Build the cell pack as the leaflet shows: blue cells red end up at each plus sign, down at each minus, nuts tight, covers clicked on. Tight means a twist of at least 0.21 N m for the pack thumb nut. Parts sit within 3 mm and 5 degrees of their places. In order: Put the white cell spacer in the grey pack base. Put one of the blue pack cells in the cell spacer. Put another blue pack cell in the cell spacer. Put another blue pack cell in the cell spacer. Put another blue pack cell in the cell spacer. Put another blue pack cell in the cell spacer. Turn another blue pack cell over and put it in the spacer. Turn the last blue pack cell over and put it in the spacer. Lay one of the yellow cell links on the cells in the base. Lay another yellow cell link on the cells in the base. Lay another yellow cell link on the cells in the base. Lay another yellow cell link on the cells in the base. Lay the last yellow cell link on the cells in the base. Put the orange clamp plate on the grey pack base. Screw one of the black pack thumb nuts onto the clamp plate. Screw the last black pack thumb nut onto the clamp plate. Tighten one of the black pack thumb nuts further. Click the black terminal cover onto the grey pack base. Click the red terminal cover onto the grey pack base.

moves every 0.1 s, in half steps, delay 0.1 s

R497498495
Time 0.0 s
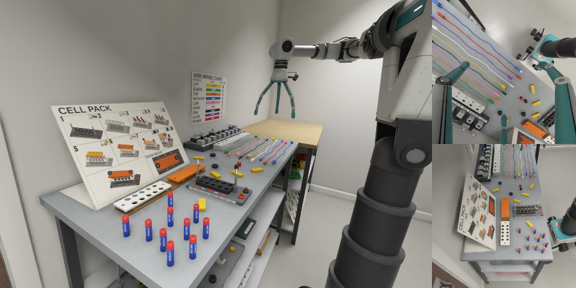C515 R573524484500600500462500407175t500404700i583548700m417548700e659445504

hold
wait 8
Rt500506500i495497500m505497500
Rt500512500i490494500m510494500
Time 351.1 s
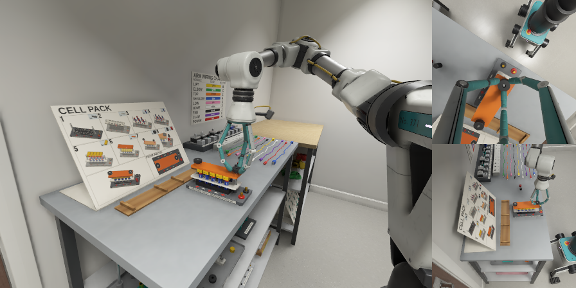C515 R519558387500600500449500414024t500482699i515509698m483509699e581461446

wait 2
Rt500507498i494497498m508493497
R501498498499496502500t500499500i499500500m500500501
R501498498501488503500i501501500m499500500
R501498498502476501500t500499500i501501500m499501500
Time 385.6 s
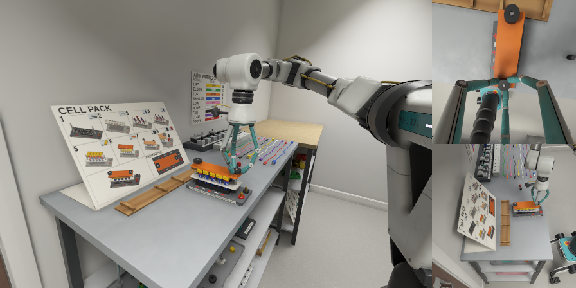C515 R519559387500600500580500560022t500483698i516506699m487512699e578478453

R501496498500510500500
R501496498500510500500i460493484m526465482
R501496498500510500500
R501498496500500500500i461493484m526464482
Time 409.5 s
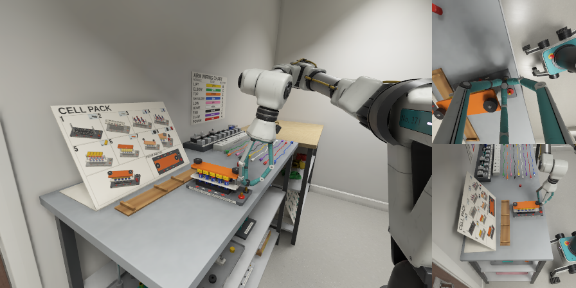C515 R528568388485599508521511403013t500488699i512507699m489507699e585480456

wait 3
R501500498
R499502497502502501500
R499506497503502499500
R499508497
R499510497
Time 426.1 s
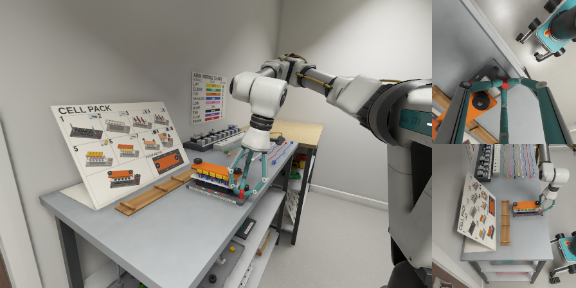C515 R523573380485599509483506402011t500491698i512507698m489506698e571476450

Ri467481483m533482483
Ri468482484
R499512497
R499514497
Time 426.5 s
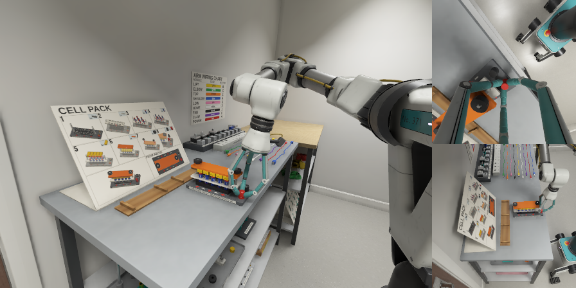C515 R524574380485599509483506402010t500490698i511507697m489505698e571477450

Rm534484483
R499514497t500525489i469482486m533482483
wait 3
R499498497t500520492i475485490m529487487
R499496497t500517494i479487492m525489489
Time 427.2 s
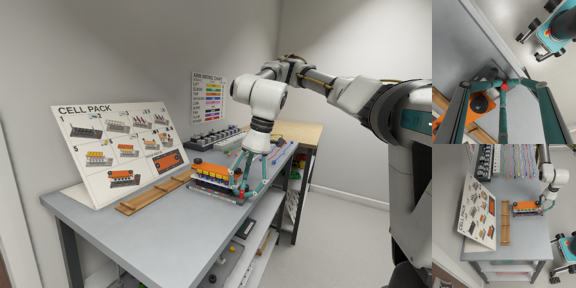C515 R524574380485599509483506402010t500490697i510507696m488503698e570477450

R499490497t500515495i482489494m522491491
R499486497t500513496i483490494m519491492
R499486497t500512496i484491495m518492493
Rt500511497i485491495m516492494
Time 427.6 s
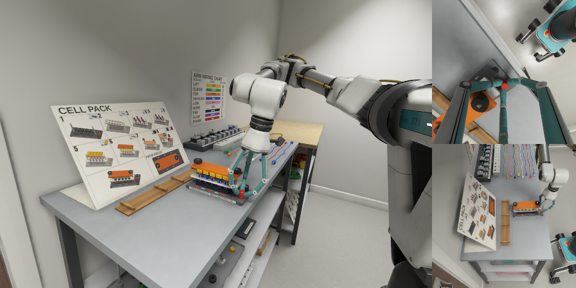C515 R523573380486599508483506402012t500490698i512507698m488505699e571477450

Ri485491495m515491494
Rt500510497m514491494
Ri485492494m513491494
hold
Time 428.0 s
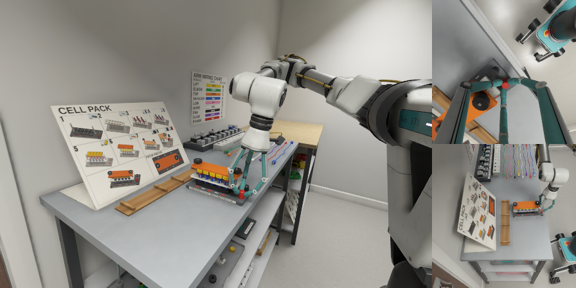C515 R523573380486599508483506402012t500490699i513508699m488505699e571477450

R501498496t500509496
hold
hold
hold
R501498498
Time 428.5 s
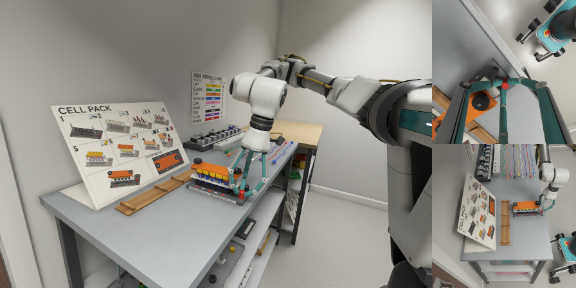C515 R523573380485599508483506402012t500489698i512507698m488504699e571477450

hold
hold
hold
hold
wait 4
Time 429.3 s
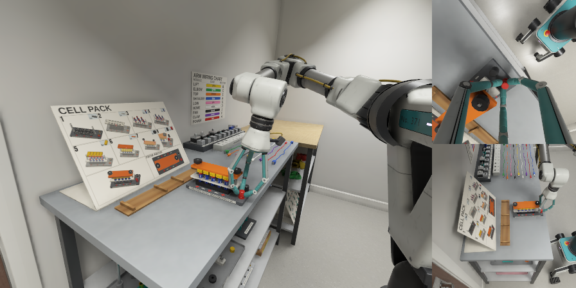C515 R523573380485599508483506402012t500489698i512508698m488504699e571477450

Rt500506498i491496497m508495497
Rt500501500i498499500m501499500
Rt500499500i501500500m499500500
Rt500499500i501501500m499500500
Rt500498500i501501500m498501500
Rt500498500i502501500m497501500
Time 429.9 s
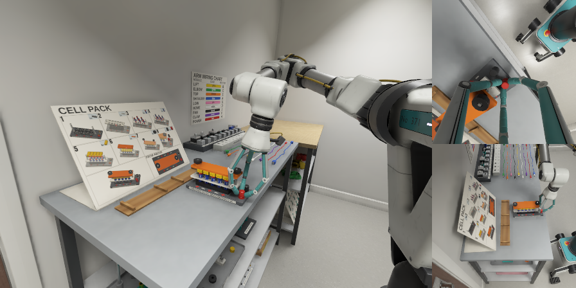C515 R523573380485599508483506402016t500487699i514509699m487506700e571477450

Rt500498500
Rm497501500
Ri499500500m497500500
Ri498499500
hold
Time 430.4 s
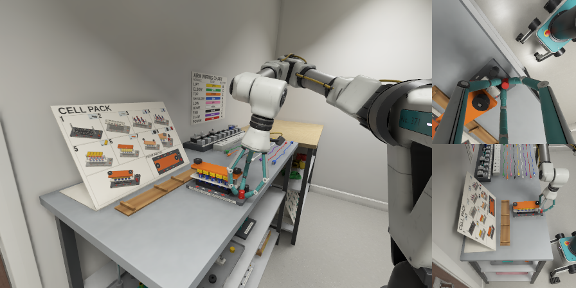C515 R523573380485599509483506402021t500485699i515509699m484507700e571477450

Rm499499500
Rm499499499
hold
hold
Rm500499500
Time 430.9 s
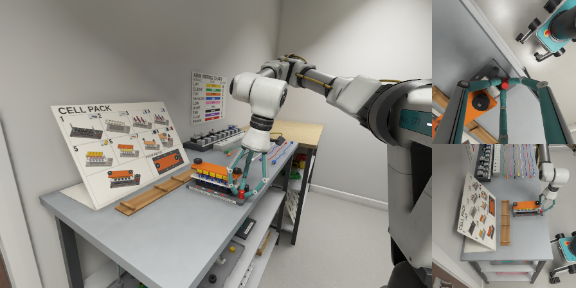C515 R523573380485599509483506402020t500485699i514509699m483507699e571477450

hold
R501490496
R501480496
R503468497
R506456495
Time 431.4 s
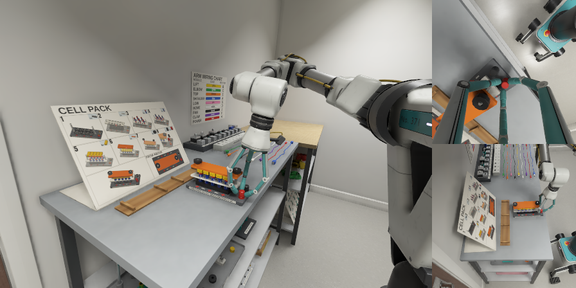C515 R523571380485599509483506402020t500485699i514509699m483507699e572476450

R513438491
R521422486m500498501
R521434486t500498500i501500500m500501500
R516458490t500497500m500502500
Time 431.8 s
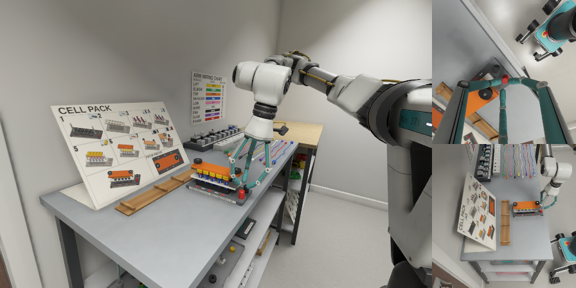C515 R525563379485599508483506402020t500485699i514509699m483506699e574473450

Rt500497501i502501501m500503500
hold
hold
Rt500499500
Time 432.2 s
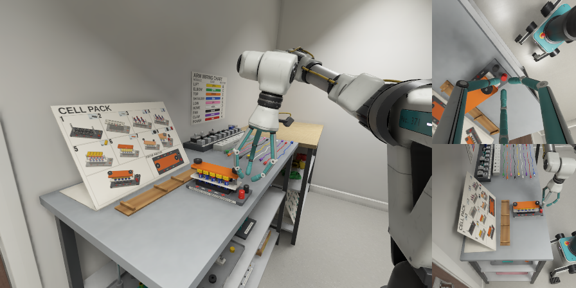C515 R527558378485599508483506402024t500482700i516509700m483509700e576471450

R502492494t500496500i504502500m497502500
R504482493t500490500i508505500m492505500e511490499
R508466488t500486500i512507500m488508500
R514450483t500484500i514508500m486509500
R517434480t500488500i512507500m489507500
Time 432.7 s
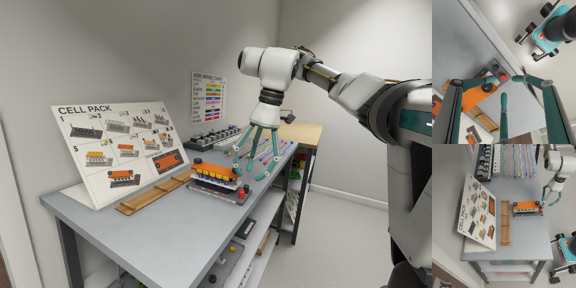C515 R528554377485599509483506402055t500465700i529517700m471517700e577468449

R522420477t500493500
R523410474
R525406472
R525410472e525462487
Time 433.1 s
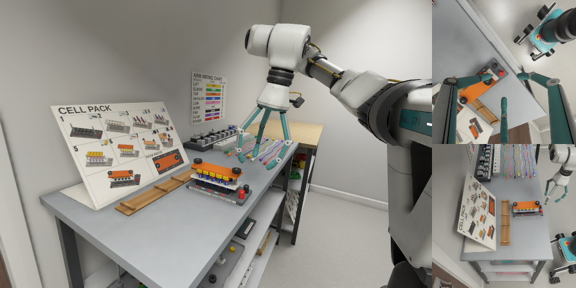C515 R530543374485599509483506402069t500459700i536521700m465521700e579464447

R522418475e525464487
R519432479
R515448484
R510464488
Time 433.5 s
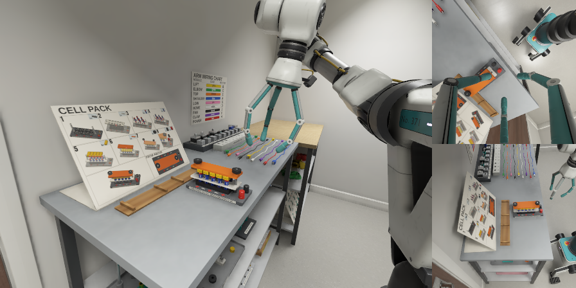C515 R534530371485598509483506402070t500459700i536521700m465521700e582457445

hold
R504490495
hold
hold
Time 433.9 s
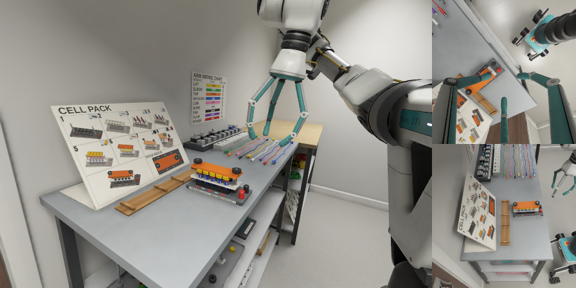C515 R535527370485599509483506402070t500459700i536521700m465521700e582456444

hold
hold
hold
hold
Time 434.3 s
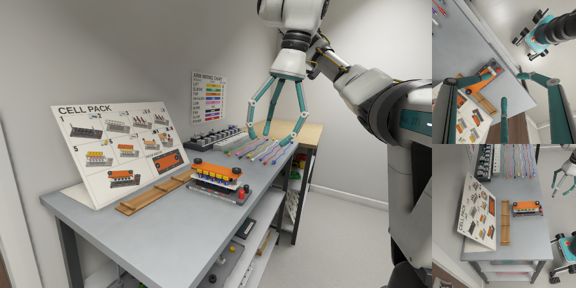C515 R535527370485599509483506402070t500459700i536521700m465521700e582456444

hold
hold
hold
hold
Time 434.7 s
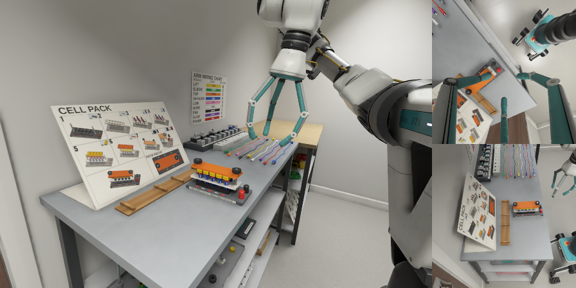C515 R535527370485599509483506402070t500459700i536521700m465521700e582456444

done
